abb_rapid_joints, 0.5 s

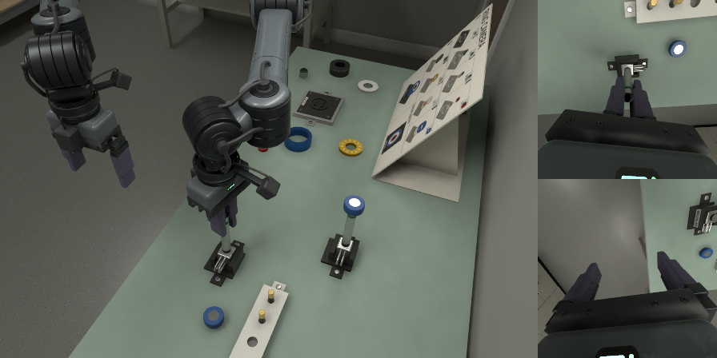R joints 10 -8 -43 84 6 -97 38, 386 70 1048, 0 0 -100, 0 100 0, 94. L joints -5 0 18 94 -62 -88 -62, 367 289 983, 0 0 -100, 96 -27 0, 15. Torso joints 726. Base. Camera 761 533 1563, -65 -26 -72, -38 92 0
T_ROB_R: MoveAbsJ [9.9,-8.4,-43.3,83.7,6.0,-96.7,38.0], vmax, fine, tool0;
T_ROB_R: g_MoveTo 94.0;
T_ROB_L: MoveAbsJ [-4.9,-0.1,17.9,94.0,-61.6,-88.4,-61.7], vmax, fine, tool0;
T_ROB_L: g_MoveTo 15.3;
Set_torso [726.0];
Set_base [0.0,0.0,0.0];

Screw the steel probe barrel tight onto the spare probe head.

T_ROB_R: MoveAbsJ [9.8,-8.4,-43.3,83.8,6.0,-96.8,38.1], vmax, fine, tool0;
T_ROB_L: MoveAbsJ [-3.5,0.8,18.3,92.6,-69.6,-88.2,-120.7], vmax, fine, tool0;
T_ROB_L: g_MoveTo 7.3;
Set_base [-0.1,0.0,0.0];
